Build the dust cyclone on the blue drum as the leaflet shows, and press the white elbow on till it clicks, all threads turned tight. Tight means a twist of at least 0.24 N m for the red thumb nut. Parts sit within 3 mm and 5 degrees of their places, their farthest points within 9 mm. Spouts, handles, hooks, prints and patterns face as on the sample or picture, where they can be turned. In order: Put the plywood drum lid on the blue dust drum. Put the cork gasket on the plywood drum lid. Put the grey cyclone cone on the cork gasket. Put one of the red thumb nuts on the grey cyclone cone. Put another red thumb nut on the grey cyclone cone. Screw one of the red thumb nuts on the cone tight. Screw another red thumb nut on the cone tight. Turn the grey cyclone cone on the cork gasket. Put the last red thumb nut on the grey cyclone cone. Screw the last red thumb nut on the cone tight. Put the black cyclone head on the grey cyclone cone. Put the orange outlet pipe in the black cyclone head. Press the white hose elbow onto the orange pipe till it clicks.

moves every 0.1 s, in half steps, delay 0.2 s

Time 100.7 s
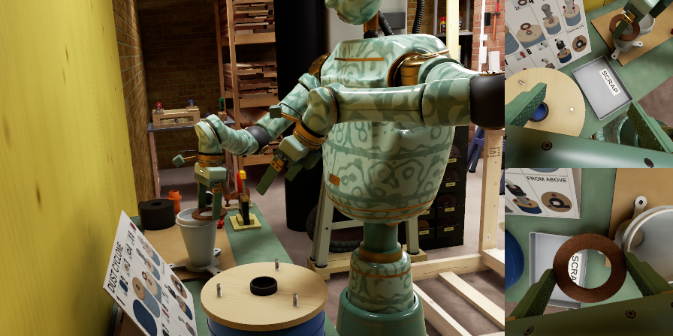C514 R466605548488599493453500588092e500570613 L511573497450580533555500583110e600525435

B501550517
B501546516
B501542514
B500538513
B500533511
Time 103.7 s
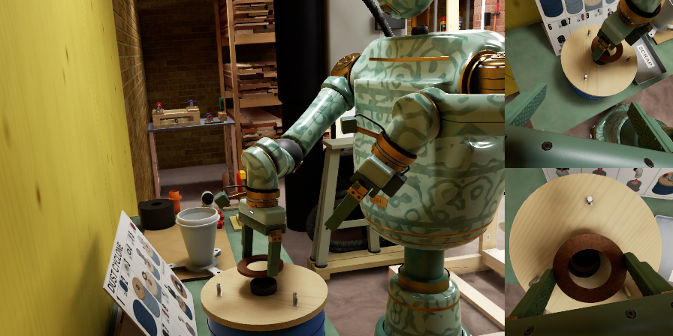C514 R497608476489599494451500587092e517567549 L534573449446580528546500589110e627525399

hold
hold
R501508497498500501500
R500516496
R501518497
R499518498
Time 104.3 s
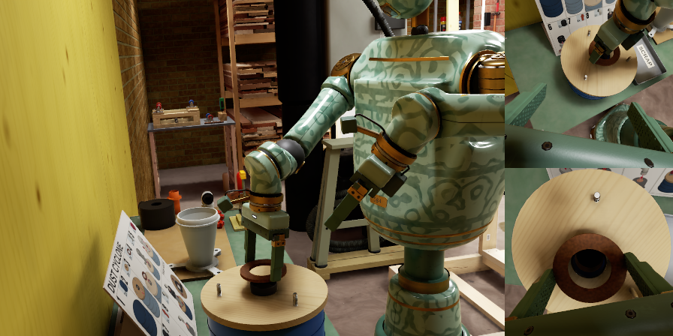C514 R498611475488599493451501587092e518568549 L534573449446580528546500589110e627525399

R500520500
R501520502499500503500
R501518502
R498518501
R500514500
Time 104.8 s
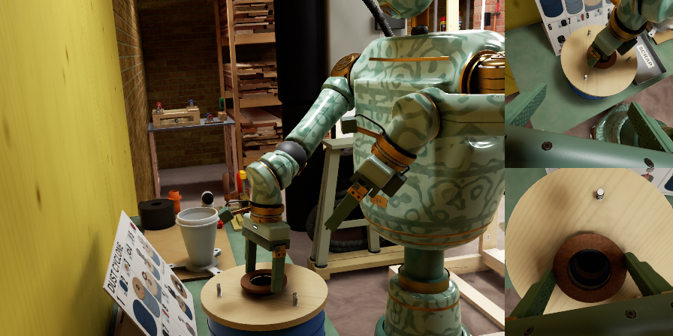C514 R498616474487599492450500587092e519570549 L534573449446580528546500589110e627525399

R500512500
hold
hold
hold
R501500502500500500518
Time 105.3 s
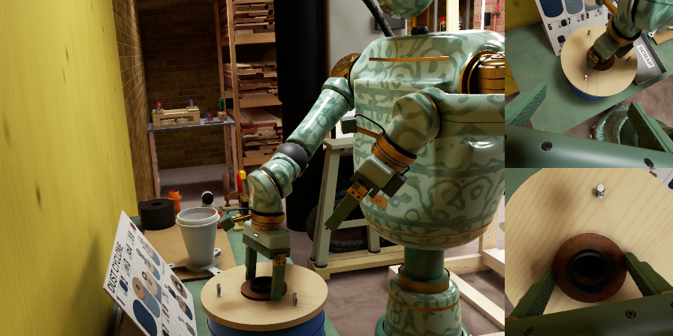C514 R497619474487599492451500587092e520570549 L534573449446580528546500589110e627525399

hold
hold
hold
R500494500
R500484500
R498470504499498498500
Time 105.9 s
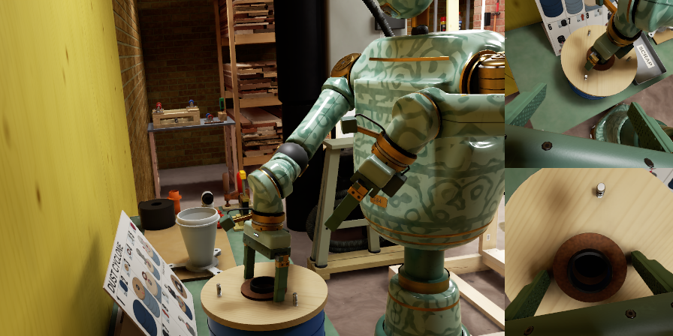C514 R497619474487599493450500587110e520570549 L534573449446580528546500589110e627525399

R494462513500492500500
R485460530500484500460
R474460550500478500460
R462464569500472500460
R454470586500466500461
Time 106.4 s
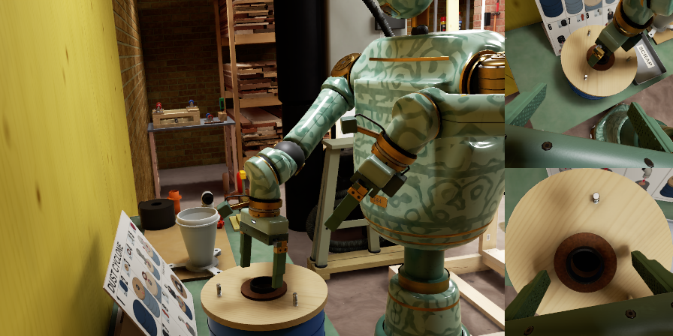C514 R495611479488599491444500583086e515570555 L534573449446580528546500589110e627525399

R449478594500464500500
R448482596500464500500
R448484596502464499500
R448486596502464499500e486498581
R448488596500466500500e492498577
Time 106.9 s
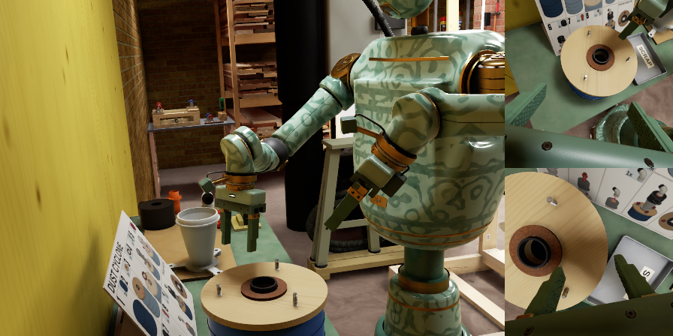C514 R483604501490599487421500562037e507570577 L534573449446580528546500589110e627525399

R448490596500466500500e496496575
R448490596500464500500e496492570
R450492595500464500500e500490566
R448494596500464500500e502488562
R448494596500464500500e502488555
